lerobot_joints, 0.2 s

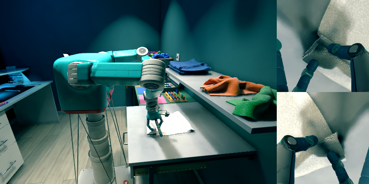R joints 89 41 -110 113 69 -55 -94, 396 -148 796, 14 0 -99, -97 -18 -14, 25, tips 0 -19 123, 95 0 109, 0 19 123, -96 0 108. L joints 97 26 -114 100 -100 49 83, 416 67 796, 14 -1 -99, 96 -25 14, 25, tips 0 19 123, 90 0 114, 0 -20 123, -93 0 111. Torso joints 436. Base. Camera 267 -899 1298, 4 94 -33, 100 -5 -3
{"right_j1.pos": 89.0, "right_j2.pos": 41.3, "right_j3.pos": -110.0, "right_j4.pos": 112.8, "right_j5.pos": 69.2, "right_j6.pos": -55.2, "right_j7.pos": -93.6, "right_grip.pos": 20, "right_thumb_x.pos": 0.0, "right_thumb_y.pos": -19.2, "right_thumb_z.pos": 123.0, "right_index_x.pos": 95.3, "right_index_y.pos": 0.0, "right_index_z.pos": 109.4, "right_middle_x.pos": 0.0, "right_middle_y.pos": 18.9, "right_middle_z.pos": 123.3, "right_ring_x.pos": -95.9, "right_ring_y.pos": 0.0, "right_ring_z.pos": 108.4, "left_j1.pos": 96.8, "left_j2.pos": 25.8, "left_j3.pos": -114.0, "left_j4.pos": 100.1, "left_j5.pos": -99.6, "left_j6.pos": 48.9, "left_j7.pos": 83.0, "left_grip.pos": 20, "left_thumb_x.pos": 0.0, "left_thumb_y.pos": 19.0, "left_thumb_z.pos": 122.9, "left_index_x.pos": 89.9, "left_index_y.pos": 0.0, "left_index_z.pos": 113.9, "left_middle_x.pos": 0.0, "left_middle_y.pos": -19.7, "left_middle_z.pos": 123.1, "left_ring_x.pos": -93.2, "left_ring_y.pos": 0.0, "left_ring_z.pos": 111.2, "t1.pos": 435.6, "forward.pos": 0.0, "left.pos": 0.0, "turn_left.pos": 0.0}

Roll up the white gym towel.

{"right_j1.pos": 88.5, "right_j2.pos": 41.5, "right_j3.pos": -110.5, "right_j4.pos": 118.1, "right_j5.pos": 62.9, "right_j6.pos": -57.2, "right_j7.pos": -86.3, "right_grip.pos": 20, "right_thumb_x.pos": 0.0, "right_thumb_y.pos": -18.9, "right_thumb_z.pos": 123.0, "right_index_x.pos": 96.5, "right_index_y.pos": 0.0, "right_index_z.pos": 108.7, "right_middle_x.pos": 0.0, "right_middle_y.pos": 18.8, "right_middle_z.pos": 123.3, "right_ring_x.pos": -96.0, "right_ring_y.pos": 0.0, "right_ring_z.pos": 108.3, "left_j1.pos": 97.5, "left_j2.pos": 25.5, "left_j3.pos": -114.9, "left_j4.pos": 104.5, "left_j5.pos": -105.1, "left_j6.pos": 49.5, "left_j7.pos": 90.3, "left_grip.pos": 19, "left_thumb_x.pos": 0.0, "left_thumb_y.pos": 19.0, "left_thumb_z.pos": 122.8, "left_index_x.pos": 94.3, "left_index_y.pos": 0.0, "left_index_z.pos": 110.0, "left_middle_x.pos": 0.0, "left_middle_y.pos": -19.3, "left_middle_z.pos": 123.1, "left_ring_x.pos": -96.5, "left_ring_y.pos": 0.0, "left_ring_z.pos": 108.1, "t1.pos": 435.6, "forward.pos": 0.2, "left.pos": 0.0, "turn_left.pos": 0.0}
